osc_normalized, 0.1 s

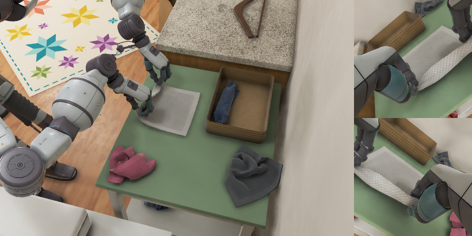R 644 5 56, 1 0 -100, 100 3 1, 0, tips 21 49 152, 30 70 154, 6 69 153. L 662 191 53, 0 0 -100, -98 19 0, 0, tips 21 -52 152, 29 -69 154, 6 -66 153. Camera 1004 -855 1079, -16 63 -76, 97 23 -1

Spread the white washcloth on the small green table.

[-0.043, -0.002, -0.037, 0.000, 0.000, 0.000, 1.00, 0.000, 0.000, 0.000, 0.000, 0.000, 0.000, 0.000, 0.000, 0.000, -0.043, -0.001, -0.030, 0.000, 0.000, 0.000, 1.00, 0.000, 0.000, 0.000, 0.000, 0.000, 0.000, 0.000, 0.000, 0.000]
